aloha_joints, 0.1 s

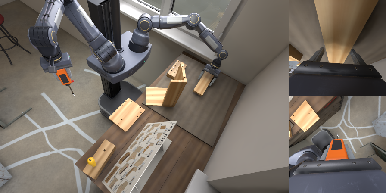R joints 10 -31 -34 100 -32 91 -17, 102 -500 354, 0 0 -100, -50 -87 0, 42. L joints 30 70 36 48 -25 70 86, 636 254 47, 2 -50 -87, 100 5 0, 87. Torso joints 589. Base. Camera 653 -681 970, -26 47 -84, 79 60 9
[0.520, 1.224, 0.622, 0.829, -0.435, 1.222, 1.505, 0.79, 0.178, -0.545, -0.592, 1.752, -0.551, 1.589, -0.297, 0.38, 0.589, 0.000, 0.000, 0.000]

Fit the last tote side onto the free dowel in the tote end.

[0.520, 1.226, 0.621, 0.828, -0.434, 1.222, 1.505, 0.31, 0.178, -0.544, -0.590, 1.750, -0.550, 1.591, -0.297, 0.29, 0.589, 0.000, 0.000, 0.000]
